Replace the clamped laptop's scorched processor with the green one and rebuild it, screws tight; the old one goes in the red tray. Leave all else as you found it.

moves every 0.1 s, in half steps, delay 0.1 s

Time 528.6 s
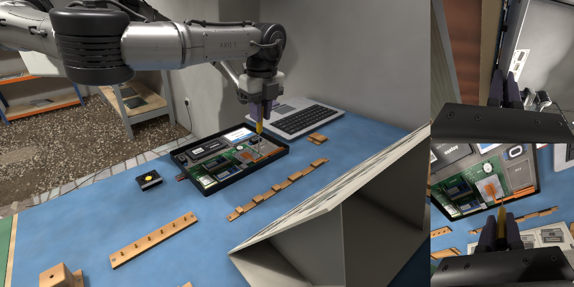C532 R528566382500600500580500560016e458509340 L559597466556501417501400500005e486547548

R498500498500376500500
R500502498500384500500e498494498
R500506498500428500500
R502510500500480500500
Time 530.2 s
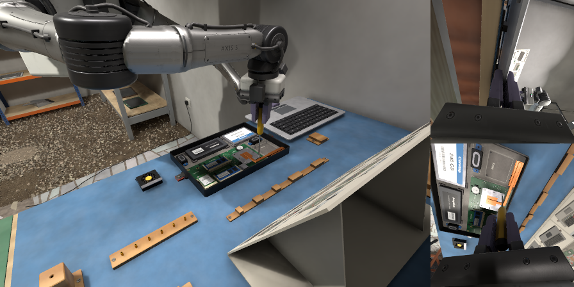C532 R528567382500600500583500444016e459511341 L559597466556501417501400500005e486546548

R500506498500624500500e502504502
R500506498500624500500
R498506498500626500500
R498506498500626500500
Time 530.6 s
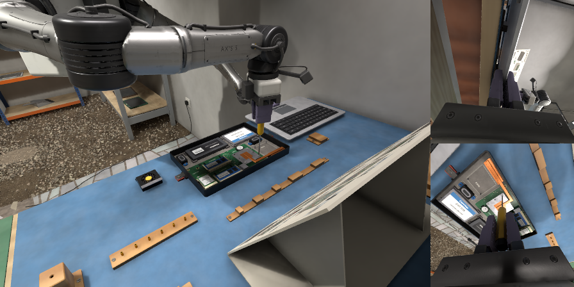C532 R528567382500600500508500400016e458512341 L559597466556501417501400500005e486546548

R498506498500624500500e500506500
R498506498500624500500
R498506500500626500500
R498506500500626500500e496508498
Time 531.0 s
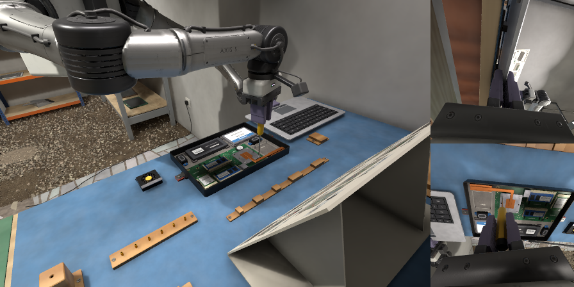C532 R528567382500600500427500431016e458513340 L559597466556501417501400500005e486546548

R498506500500626500500
R498506500500618500500
R498506500500576500500
hold
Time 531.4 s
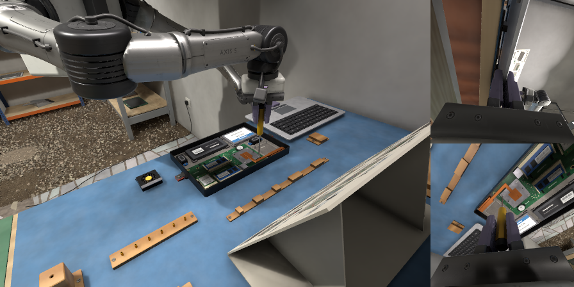C532 R528567382500600499401500512016e458515340 L559597466556501417501400500005e486546548

hold
R498506500500502500500
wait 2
R500500500
R500494498500494500500e500492498
